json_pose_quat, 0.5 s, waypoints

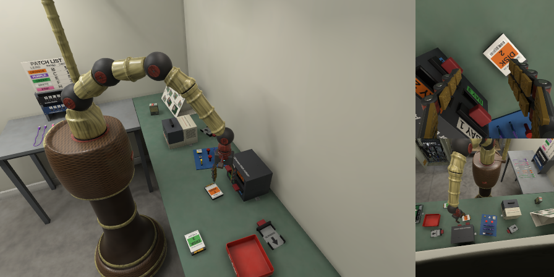R 694 -189 135, 0 0 -100, -94 35 0, 80. Base. Camera 519 -1020 1036, 9 79 -60, 99 -13 -2
{"arm": {"position": [0.694, -0.189, 0.135], "rotation": [0.000, -0.570, 0.822, 0.003], "gripper": 0.080}, "base": [0.000, 0.000, 0.000]}

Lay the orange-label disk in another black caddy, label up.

{"arm": {"position": [0.647, -0.165, 0.073], "rotation": [0.000, -0.814, 0.580, 0.003]}}
